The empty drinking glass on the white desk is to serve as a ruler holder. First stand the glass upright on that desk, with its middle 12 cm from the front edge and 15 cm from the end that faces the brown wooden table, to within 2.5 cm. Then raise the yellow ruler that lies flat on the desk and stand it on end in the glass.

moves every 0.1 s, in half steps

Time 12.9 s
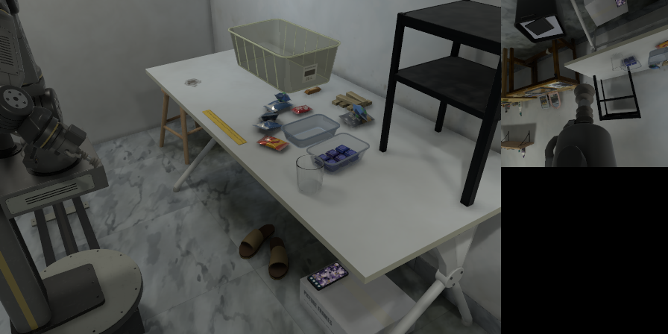C534 R411624446568573511481503598040e348548513

hold
B500497500
B500488500
B500476500
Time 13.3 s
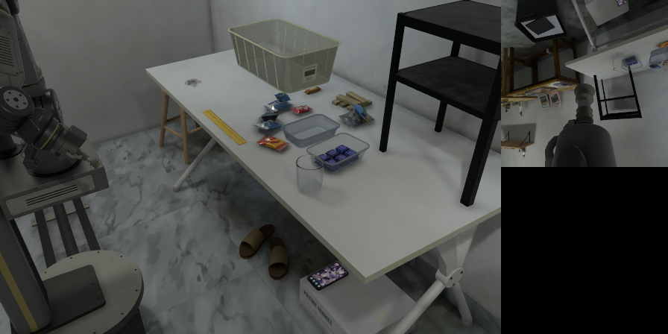C534 R413623443568573511481503598040e349548511

B500464499
B500455499
B499447499
B499441499
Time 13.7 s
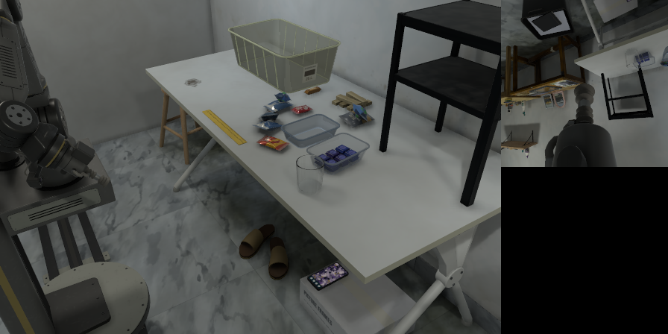C534 R422624425568573510481503598040e358548495

B500437499
B500435499
B500436499
B500439499
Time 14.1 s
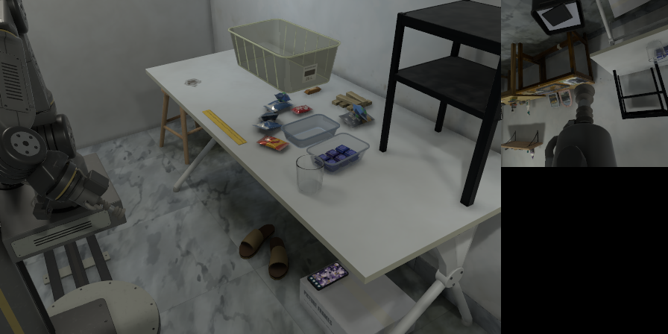C534 R436624400568573510482503598040e372548470

B500445500
B500452500
B500461499
B500471499
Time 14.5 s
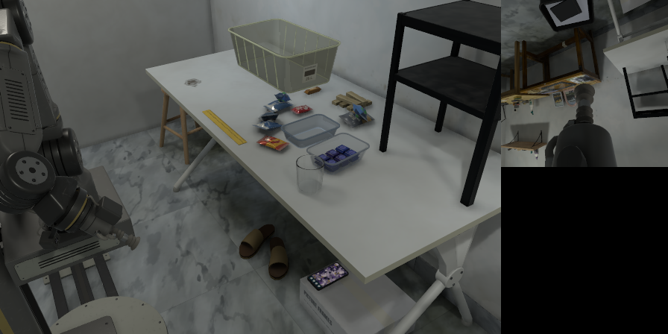C534 R446624382568573510482503598040e383548451

B500482500
hold
hold
B500500500
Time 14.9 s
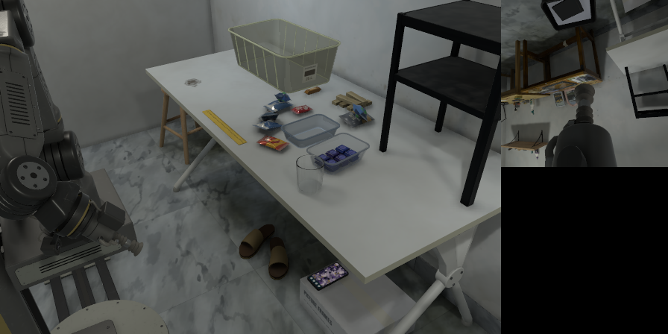C534 R447623380568573510482503598040e385548447

R502502498
R506510499498500502500
R512520499496500506500
R522532498493498509500
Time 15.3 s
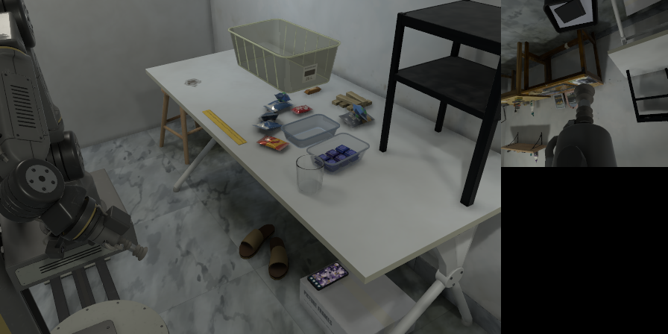C534 R450627379565575509482505598040e386548446

R530544497489498513500
R538554497483498517500
R546564500478496518500
R556572503474494520500
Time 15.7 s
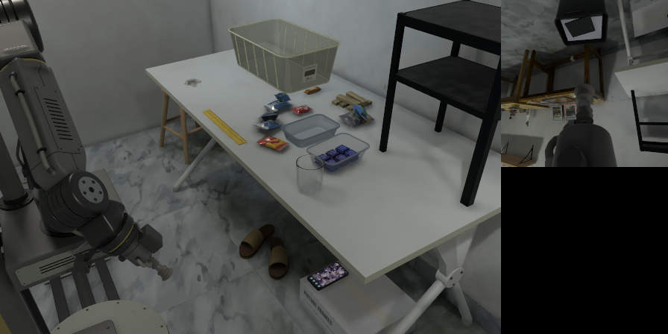C534 R459640379555583500477515596040e391550441

R564574505468490519500e550516480
R571574512462488517500e559518485
R583574521459484513500
R592570532455480508500
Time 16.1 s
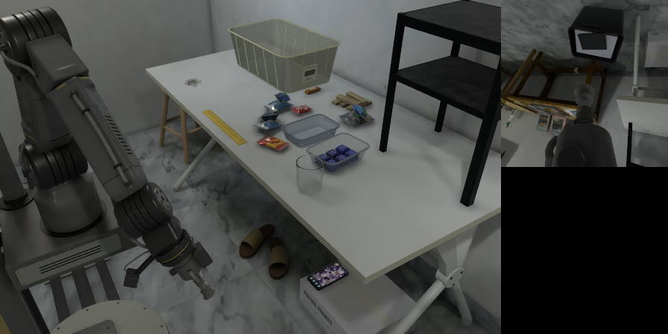C534 R476656382547586481464538585040e403554437

R598562546451476504500
R607554565448472498500
R611548586449468490500e581536521
R611540606451462482500e580538533
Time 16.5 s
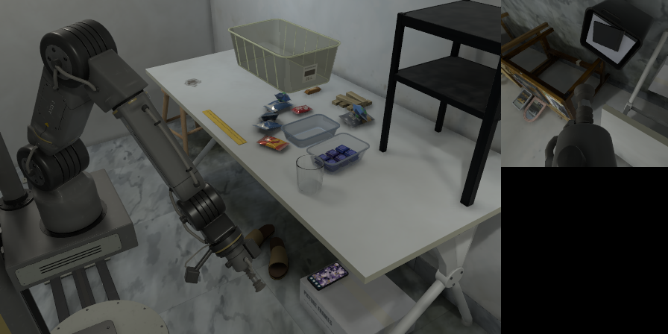C534 R499668398556573462450567556040e420561439

R607530630456458474500e579540543
R598522651461454469500e574542552
R584518670467452465500e569546560
R565514682473452462500e563546568
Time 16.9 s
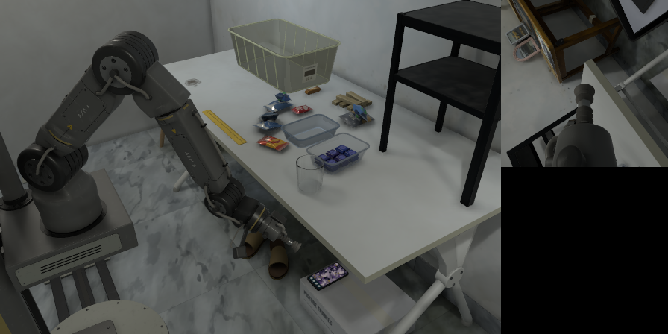C534 R519672432583547470457588517040e437570450

R543510684481452460500e552546571
R521506682487452461500e542544572
R501504675493454463500e534542571
R486502663499458468500e526538568
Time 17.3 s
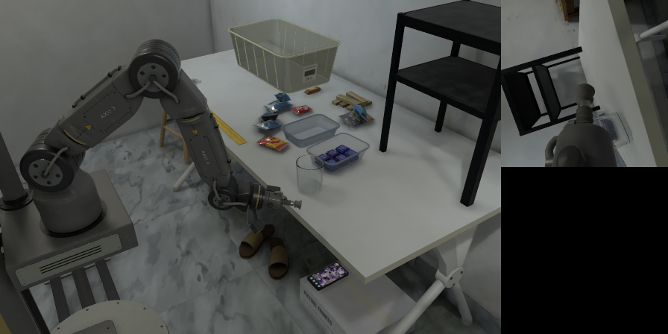C534 R522674472598520499480598499040e446580466

R476500644502462472500e519536562
R470500622504466476500e514532553
R467500602504470480500e508528545
R469500578503478484500e505522537
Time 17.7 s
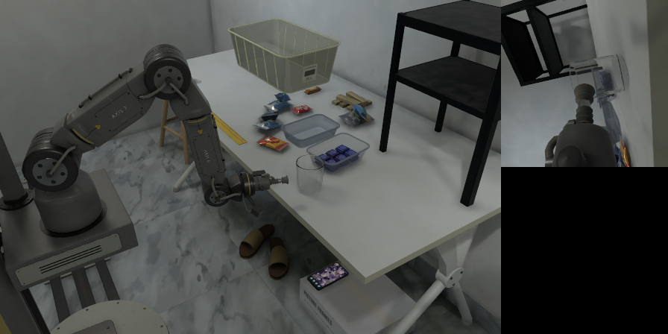C534 R515674497597503523497600499040e449586478

R476500552505484488500e504516526
R486500529503490492500
hold
R500500502
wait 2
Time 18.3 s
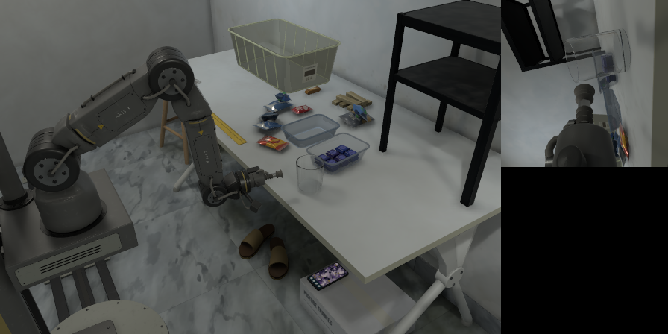C534 R512674503596498529502600500040e449589482

R520506502502500500460
R538512505
R544512508
R540506507500502502500
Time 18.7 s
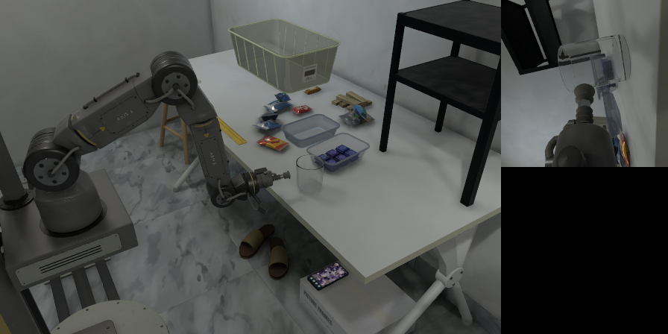C534 R519675504596498529502600501000e451592482

R530504507
R518500506
R514498503
R512500503
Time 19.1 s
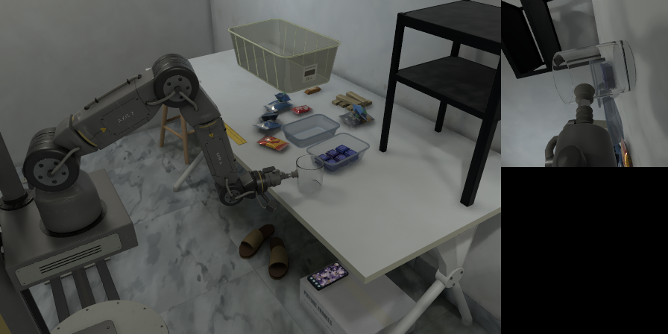C534 R524676505596498528501600501000e452593482

R508502503
hold
hold
R500498500
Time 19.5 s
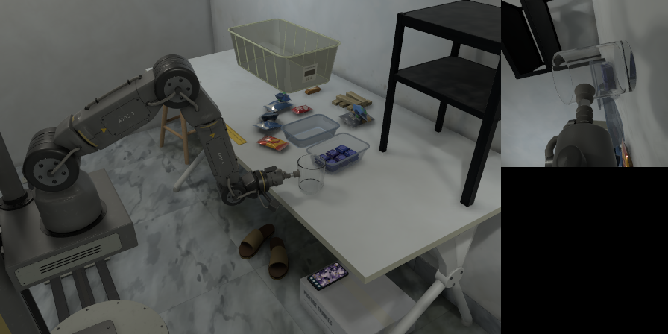C534 R525676505596498528502600501000e452594482

R502484498500498500500
R502470496500498498500
R503458492500500496500
R503458490502502494500
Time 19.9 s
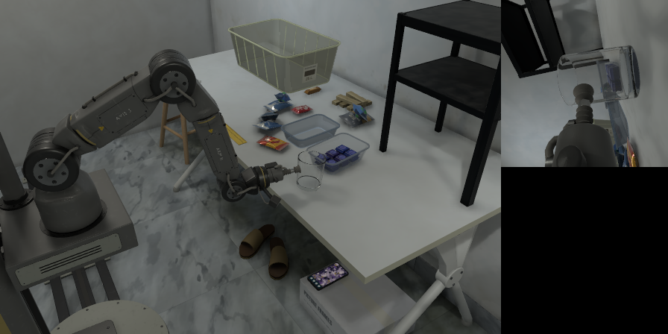C534 R525670505596498529502600501000e450589481

R501474492
R500490498500500498500
hold
hold
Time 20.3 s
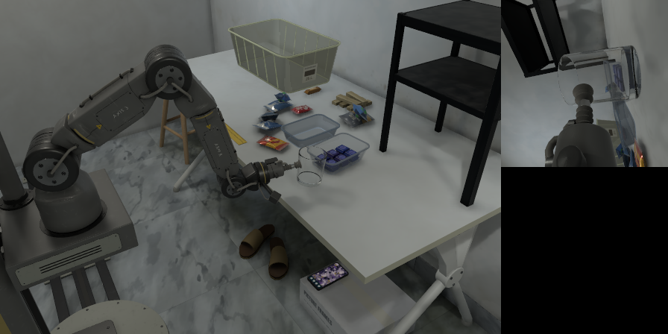C534 R525667504596496528504600501000e449587480

R518494477500504498500
R538488455500510498500
R552488434502514500500
R560490427502516500500
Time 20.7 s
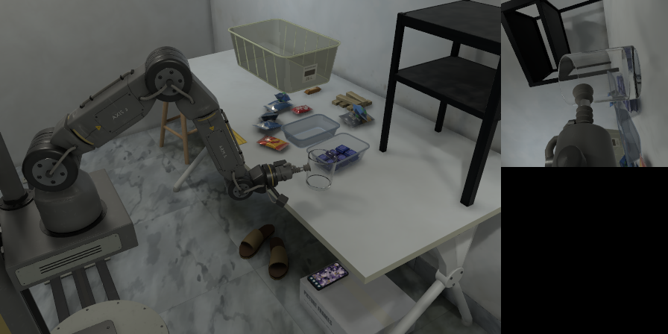C534 R533665495597496522504600501000e450587477

R565494419500518498500e512516479
R565498419500518498500e516522481
R563502421500516500500e518526477
R556510426500514500500
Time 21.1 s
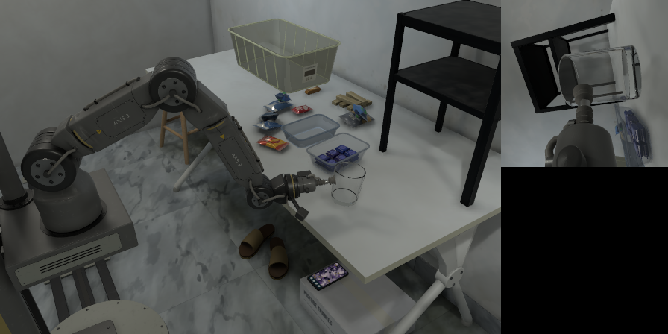C534 R547665478599496510504600501000e453592472

R540528449500510498500
R525542470500508498500
R509540487
R500530496
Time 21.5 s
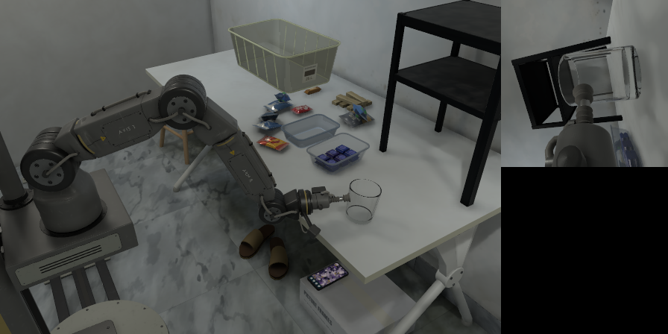C534 R553673470600495504505600501000e457601469

R500522500
R500520502
hold
R500506500
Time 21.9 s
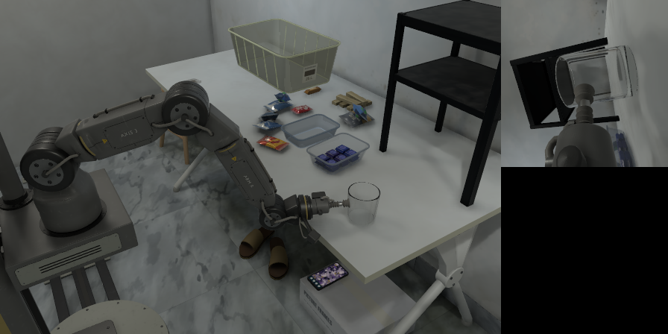C534 R553676470600494504506600501000e459604469

hold
hold
R500506500500500502530
hold
hold
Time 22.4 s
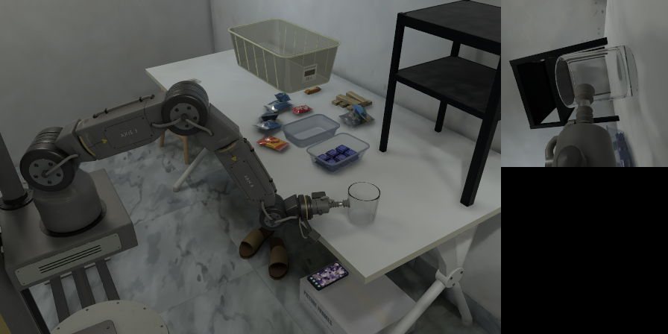C534 R553676470600494504506600501000e459604469

hold
hold
hold
R486496501
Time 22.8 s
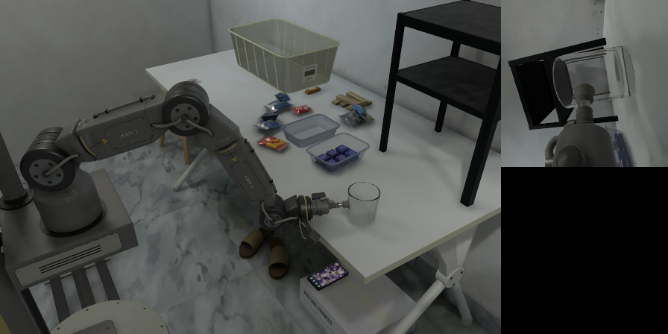C534 R553676470600495504505600501040e459604469

R464490501498500502500
R447484514495496508500
R439478533493494515500
R443474551490490521500
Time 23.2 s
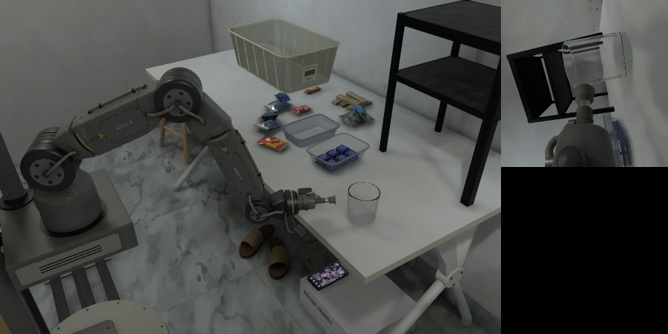C534 R543673473600501506499600498040e455594471

R455474562486488525500
R460476567484486529500
R462476567484484529500
R464476567484484529500
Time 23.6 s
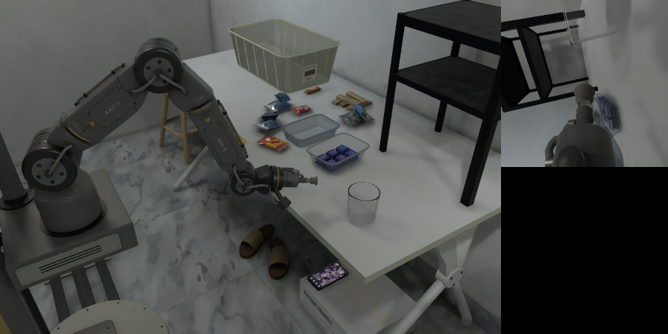C534 R533668487596522515480597485040e445580475

R464478567484482529500e450448524
R464478565482482527500
R465478563482482527500
R465478563482480525500
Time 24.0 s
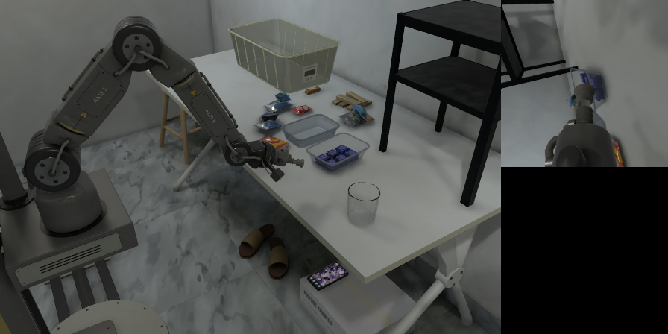C534 R525663501587544523464588469040e434569480

R464478565482480525500
R464480567482480523500
R464482569482478521500
R462486571480476520500
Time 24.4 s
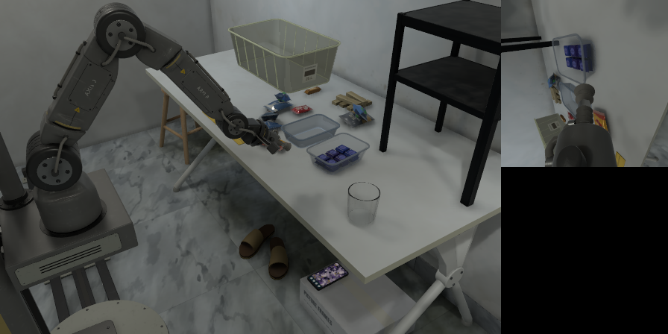C534 R517658516574561529457576451040e426563482

R460488571480474518500
R462488571481474516500
R462492571483474517500
R459494577483472515500
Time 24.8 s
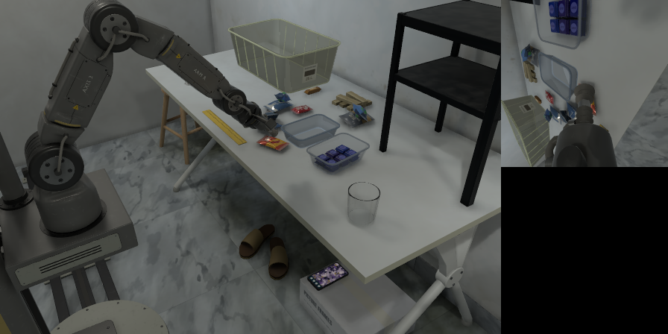C534 R508656532559574532460561432040e422561485

R458496575483470511500
R455498579483468509500
R457500579483468509500
R455504581483468507500
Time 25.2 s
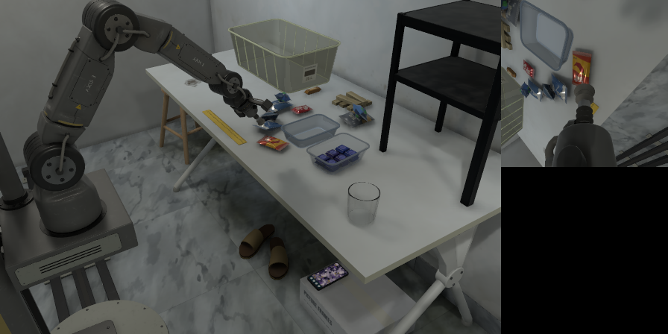C534 R499656549546582534474549417040e421562489

R455508581486468505500
R455508581486468505500e510520525
R455512581486468505500e514524527
R455514581484468505500e513528533
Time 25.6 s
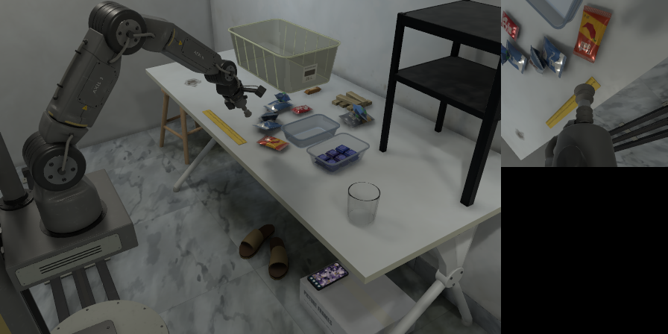C534 R488658567534588534494538408040e423567496

R455520579484468505500
R455526577483470507500
R458530575483470509500
R460536575481472510500
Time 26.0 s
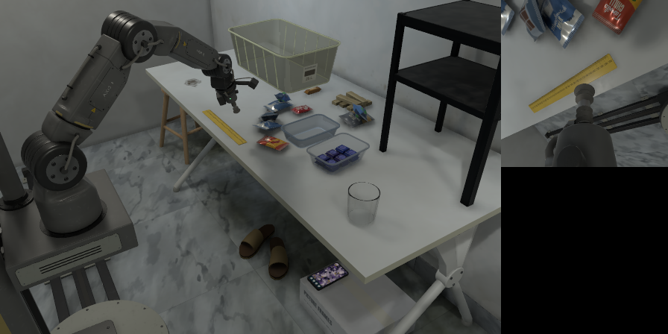C534 R479663584523593529515526405040e426575505

R460540573479472510500
R460546571479472510500
R462550567479474510500
R465550559481478510500
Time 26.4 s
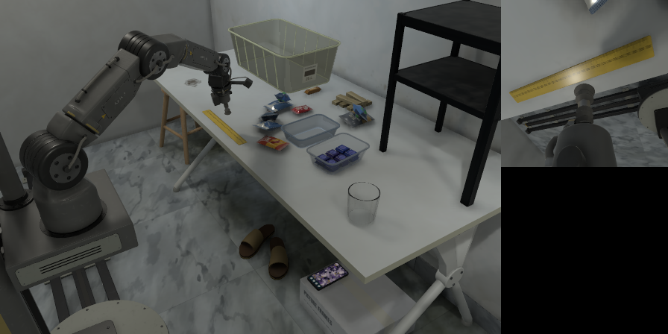C534 R470673599510598516533512406040e428592519

R472542548485482509500
R483528531490488505500
hold
R498502502
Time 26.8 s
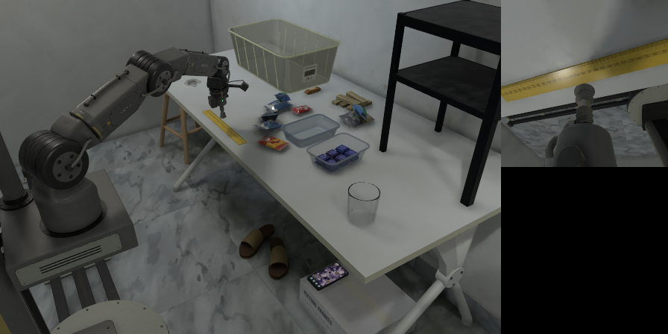C534 R466679606504600508542506409040e427605527

hold
hold
R504522500500500500460
R506546501
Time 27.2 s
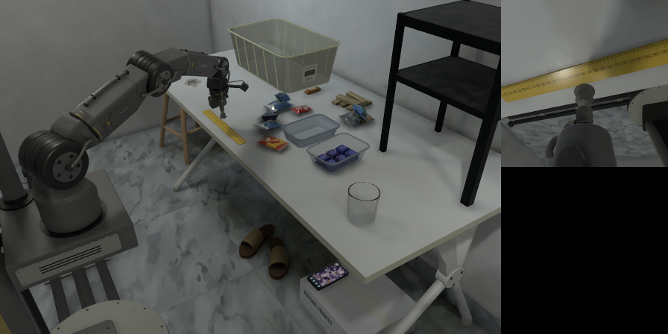C534 R466681606505600509541506409040e427606527

R504550500500500498500
R500538500
R500528500
R500520500
